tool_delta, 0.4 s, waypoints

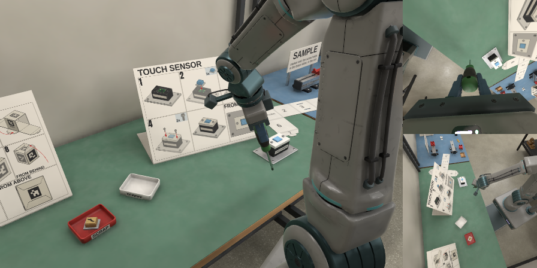R 160 436 690, 37 90 23, -12 -20 97, 32. Base. Camera 636, 1 54 84, 100 -2 0

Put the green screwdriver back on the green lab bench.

R519489538498493445494 B500500500
